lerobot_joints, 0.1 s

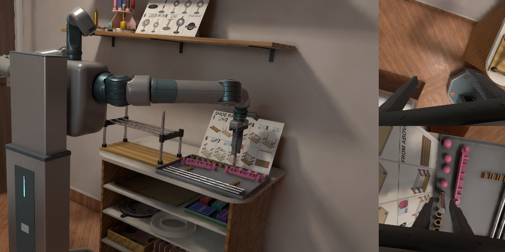R joints 98 58 -112 76 -82 76 -70, 648 -526 107, 0 0 -100, -100 6 0, 40. L joints 93 84 -75 123 -80 104 -118, 419 480 261, 0 0 -100, 39 -92 0, 128. Torso joints 666. Base. Camera -956 -1132 602, 85 47 -22, 50 -86 8
{"right_j1.pos": 97.7, "right_j2.pos": 58.2, "right_j3.pos": -111.7, "right_j4.pos": 76.4, "right_j5.pos": -82.4, "right_j6.pos": 76.3, "right_j7.pos": -70.2, "right_grip.pos": 31, "left_j1.pos": 92.6, "left_j2.pos": 84.2, "left_j3.pos": -75.4, "left_j4.pos": 122.5, "left_j5.pos": -80.4, "left_j6.pos": 104.3, "left_j7.pos": -117.6, "left_grip.pos": 100, "t1.pos": 665.7, "forward.pos": 0.0, "left.pos": 0.0, "turn_left.pos": 0.0}

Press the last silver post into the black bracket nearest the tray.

{"right_j1.pos": 97.7, "right_j2.pos": 58.2, "right_j3.pos": -111.7, "right_j4.pos": 76.5, "right_j5.pos": -82.4, "right_j6.pos": 76.3, "right_j7.pos": -70.6, "right_grip.pos": 0, "left_j1.pos": 92.6, "left_j2.pos": 84.2, "left_j3.pos": -75.4, "left_j4.pos": 122.5, "left_j5.pos": -80.4, "left_j6.pos": 104.3, "left_j7.pos": -117.6, "left_grip.pos": 100, "t1.pos": 665.7, "forward.pos": 0.0, "left.pos": 0.0, "turn_left.pos": 0.0}
